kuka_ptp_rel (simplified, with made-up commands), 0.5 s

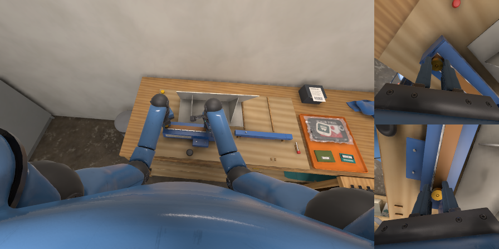R joints -19 13 85 0 -98 87, 494 -76 909, 0 0 -100, 93 37 0, 24. L joints -7 10 89 0 -99 -139, 498 161 909, 0 0 -100, 56 -83 0, 23. Torso joints 805. Base. Camera 94 5 1711, 46 4 -89, 9 -100 0

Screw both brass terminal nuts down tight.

R: PTP_REL {A1 0.62, A2 1.54, A3 -2.18, A4 0.12, A5 0.54, A6 53.13}
R: GRIP(18.2)
L: PTP_REL {A1 0.01, A2 -0.12, A3 0.17, A4 -0.03, A5 -0.03, A6 -15.98}
L: GRIP(38.0)
